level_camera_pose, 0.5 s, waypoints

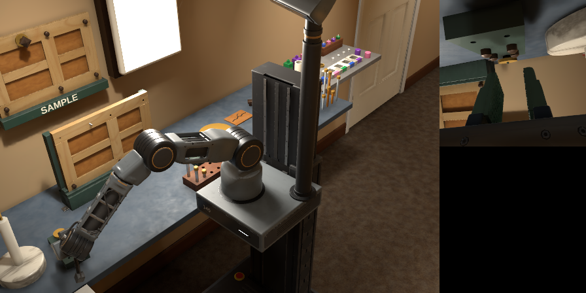R -534 1060 1061, -49 62 62, -78 0 -62, 28. Base. Camera 1964, -3 56 83, 100 5 0
R366765515451562562422500438028 B500500500

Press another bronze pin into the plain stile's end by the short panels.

R365767516451562562422500438028
